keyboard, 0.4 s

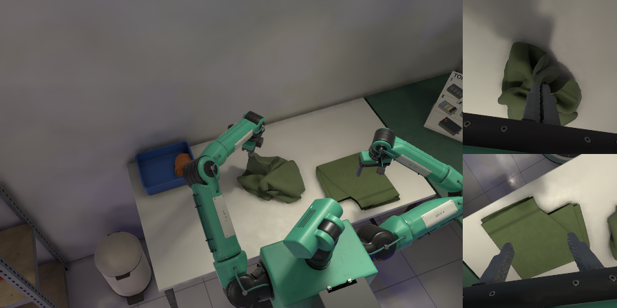R 544 1407 947, 1 100 0, -100 1 -6, 77. L 75 1467 1093, -1 100 1, 42 -1 91, 2. Base. Camera 1650, -1 80 60, 100 1 0

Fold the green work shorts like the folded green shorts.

L> d7 r56 s14 i4 q11 x2
